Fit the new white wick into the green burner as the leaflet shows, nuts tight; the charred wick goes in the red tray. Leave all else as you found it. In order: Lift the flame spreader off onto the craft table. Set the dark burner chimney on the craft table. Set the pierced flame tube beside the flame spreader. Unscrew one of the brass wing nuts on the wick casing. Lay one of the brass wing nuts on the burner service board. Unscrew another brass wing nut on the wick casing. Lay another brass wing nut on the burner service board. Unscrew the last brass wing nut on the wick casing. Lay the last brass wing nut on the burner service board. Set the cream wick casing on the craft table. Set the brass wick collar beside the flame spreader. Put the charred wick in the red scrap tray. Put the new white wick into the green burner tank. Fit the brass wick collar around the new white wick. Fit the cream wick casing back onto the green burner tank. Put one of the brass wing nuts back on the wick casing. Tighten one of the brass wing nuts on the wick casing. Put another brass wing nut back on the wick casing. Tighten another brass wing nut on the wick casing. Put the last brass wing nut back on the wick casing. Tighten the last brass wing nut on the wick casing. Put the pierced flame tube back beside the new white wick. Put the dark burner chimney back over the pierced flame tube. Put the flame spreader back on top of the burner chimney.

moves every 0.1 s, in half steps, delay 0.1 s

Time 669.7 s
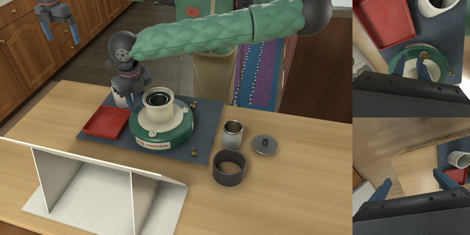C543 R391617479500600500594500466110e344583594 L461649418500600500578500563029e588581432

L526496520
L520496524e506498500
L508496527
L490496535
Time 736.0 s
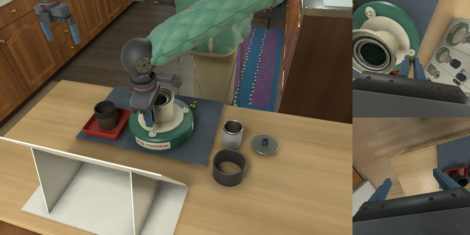C543 R391617479500600500594500466110e344583595 L474643392500600500478500402013e585553443

L504526502
L504518502
L503514503
L501512503
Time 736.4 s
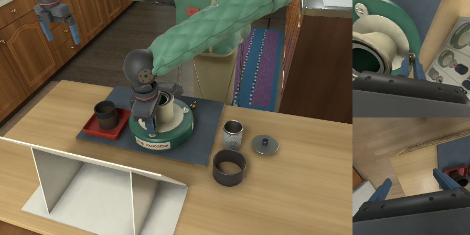C543 R391617479500600500594500466110e344583595 L474649392500600500478500402013e585555441

L502506501
hold
hold
L504500502500546500500
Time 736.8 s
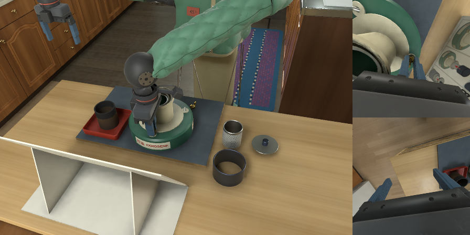C543 R391617479500600500594500466110e344583595 L474651392500600500478500402013e585556441

L504498502500592500500
L504498502500606500500
L504498502500612500500e500546480
L503498503500612500500
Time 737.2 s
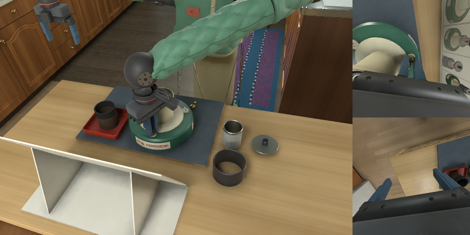C543 R391617479500600500594500466110e344583595 L473651392500600500418500443013e588563438

L503496503500610500500
L503496503500600500500
L504496502500582500516
L504496502500550500500e488520493
